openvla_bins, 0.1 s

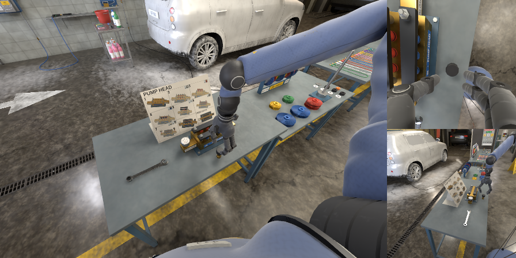R 128 78 731, 0 69 73, 57 59 -57, 50, tips 0 -37 177, 15 35 179, -15 36 178. Base. Head -15 46. Camera 696, 0 -69 -72

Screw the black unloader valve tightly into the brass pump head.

130 132 135 128 128 128 84 128 128 128 128 128 128 128 128 128 128 128 128 128 128
